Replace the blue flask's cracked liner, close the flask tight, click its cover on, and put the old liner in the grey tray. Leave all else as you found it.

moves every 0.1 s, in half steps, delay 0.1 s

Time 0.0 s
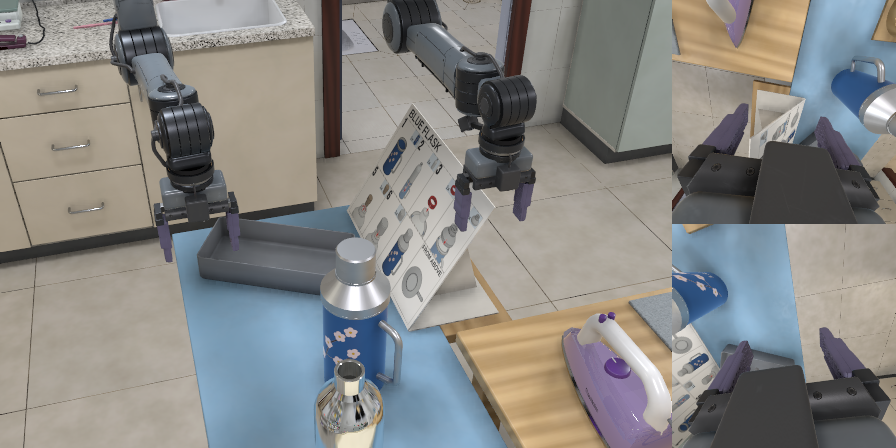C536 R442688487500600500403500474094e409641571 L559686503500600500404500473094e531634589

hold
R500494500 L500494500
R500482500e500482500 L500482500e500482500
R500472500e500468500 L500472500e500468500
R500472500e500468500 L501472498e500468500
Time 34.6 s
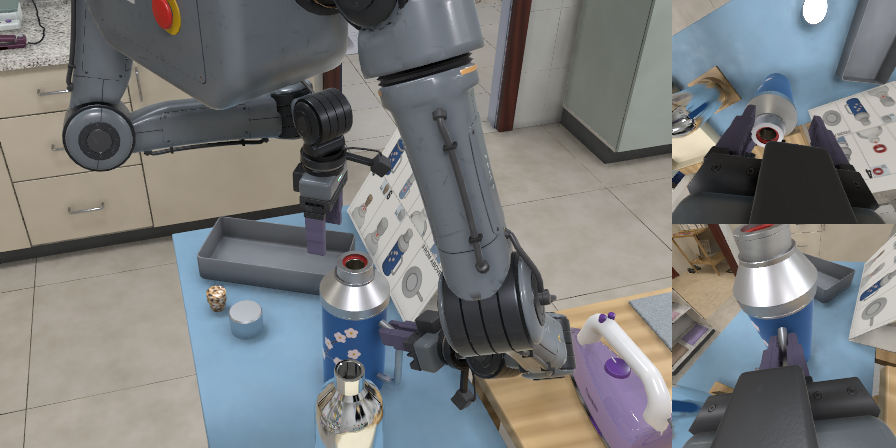C536 R517720473435543563570500572013e535632392 L495687491500600501536499593075e417636490

L541528470498520499500e538514544
L519540486498512499500e520514564
L504540498e510510557
L500532500e506506545
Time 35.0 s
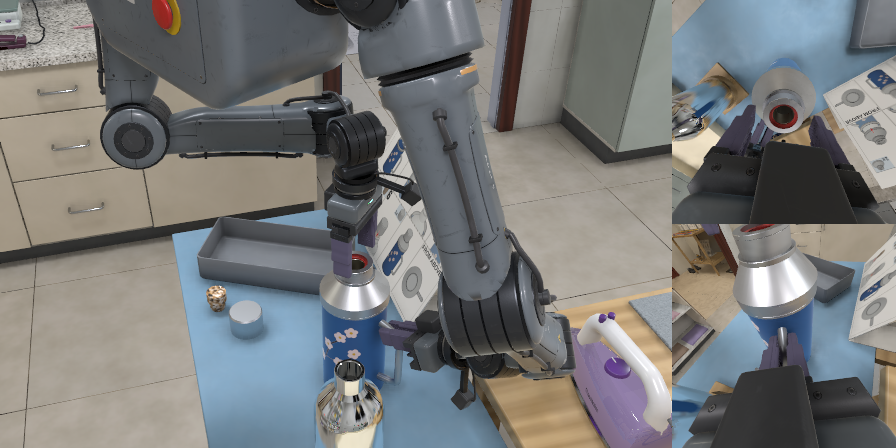C536 R517720473435543563570500572013e535631392 L503692486500600501547499588075e423638498

L499518502500500500500e502502526
Le500500507
hold
hold
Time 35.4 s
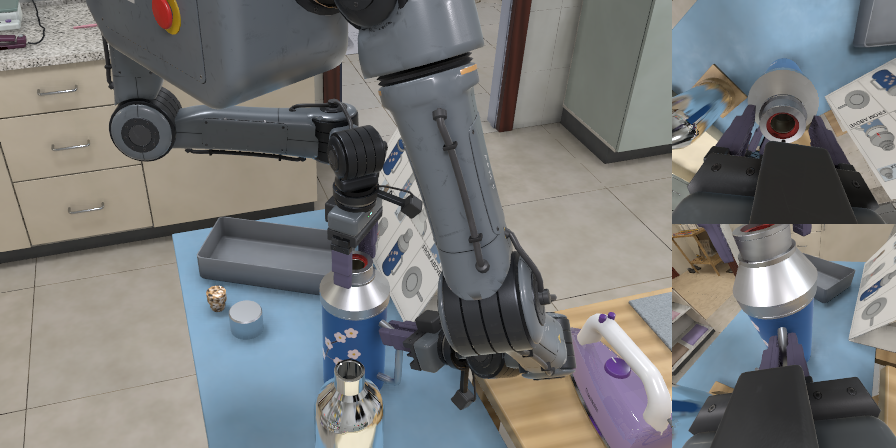C536 R517720473435543563570500572013e535631392 L503697486500600500547500588075e424639504

L498500499500500500492
hold
hold
hold
hold
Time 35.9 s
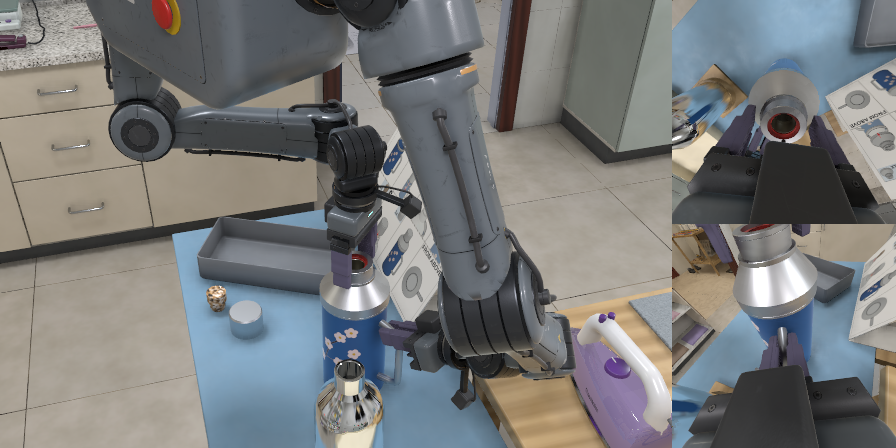C536 R517720473435543563570500572013e535631392 L503697486500600500547500588070e424639504

hold
L500500500500500500475
hold
hold
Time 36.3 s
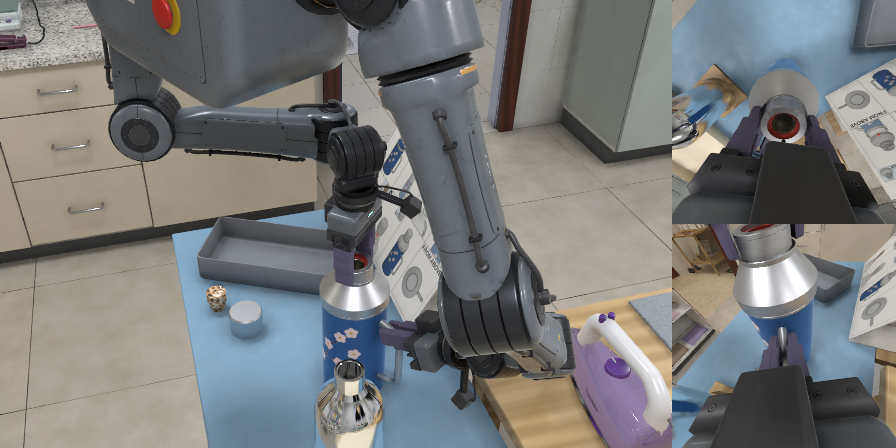C536 R517720473435543563570500572013e535631392 L503697486500600500547500588058e424639504

hold
L501500498500490500500
L501500498500472500500
L500500500500456500500
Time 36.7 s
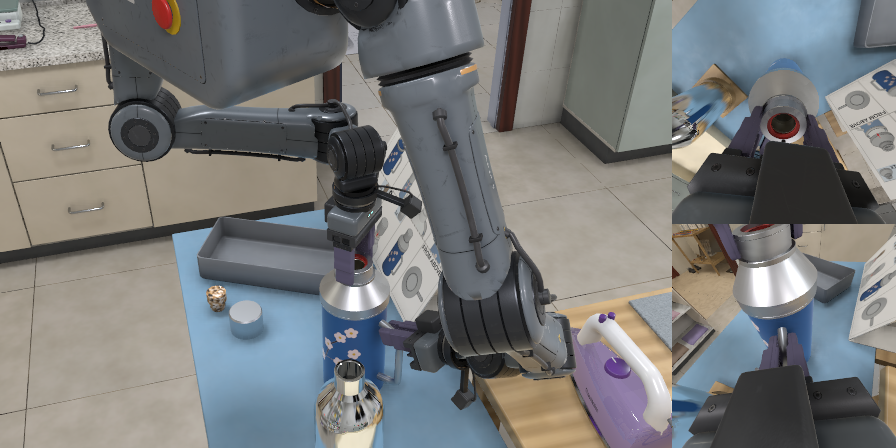C536 R517720473435543563569500572013e535631393 L503697485500600500546500589057e424639504

L499500502500450500500
L499500502498438499500
L500500500500416500500
L500500500500400500500
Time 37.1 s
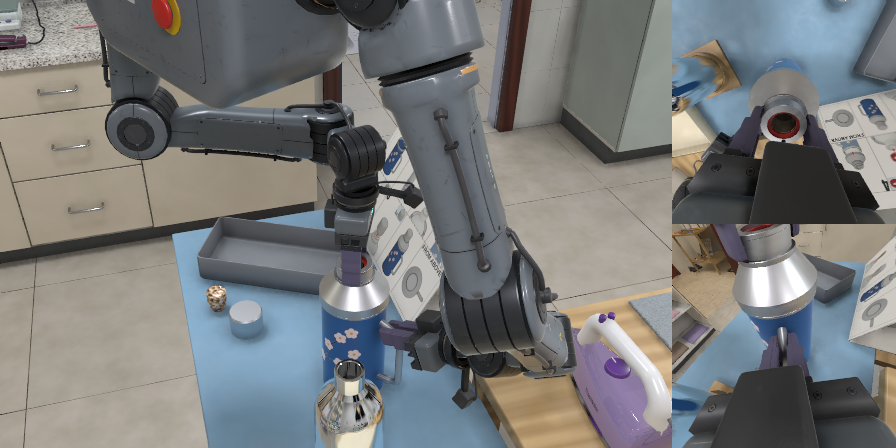C536 R517720473435543562569500572013e535631393 L503697485500600500503500600057e421639506

L500500500500396500500
L500500500500398500500
L500500500500400500500
L500500500500400500500
